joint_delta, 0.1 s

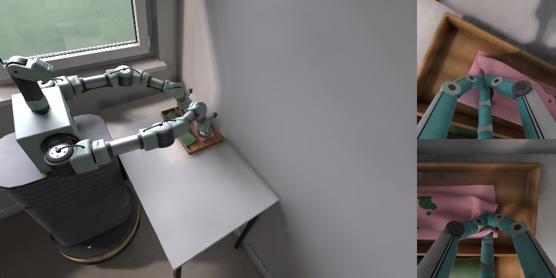R joints 92 10 -107 45 -108 75 -46, 733 -125 812, 32 1 -95, -45 -88 -16, 0, tips 0 -5 147, 6 4 148, -8 7 148. L joints 89 9 -101 51 -125 73 -6, 743 90 810, 45 1 -89, 74 -56 37, 1, tips 0 8 147, 7 -6 146, -6 -7 146. Torso joints 254. Base. Camera 167 -871 1788, 42 53 -73, 85 -52 11

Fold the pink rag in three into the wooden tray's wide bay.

R496488503468508503477511t500516491i482489487m520487486 L501501500502500500500501t500486493i483511489m515511490 B500500500
